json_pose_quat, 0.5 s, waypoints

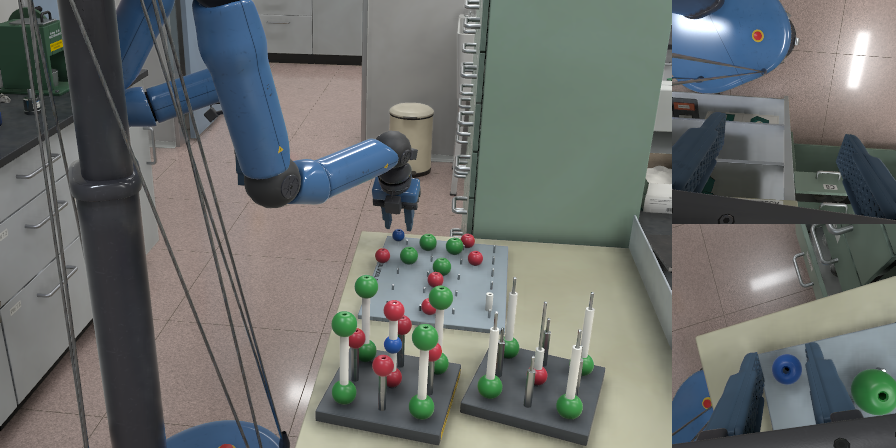R 488 61 53, 24 37 -90, 84 -54 0, 37. L 196 216 148, 0 0 -100, 54 84 0, 94. Base. Camera -114 -1432 761, 27 87 -41, 96 -29 0
{"right": {"position": [0.488, 0.061, 0.053], "rotation": [0.107, -0.855, -0.468, -0.198], "gripper": 0.037}, "left": {"position": [0.196, 0.216, 0.148], "rotation": [0.001, 0.279, 0.960, -0.001], "gripper": 0.094}, "base": [0.000, 0.000, 0.000]}

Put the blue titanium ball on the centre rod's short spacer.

{"right": {"position": [0.488, 0.061, 0.030]}}
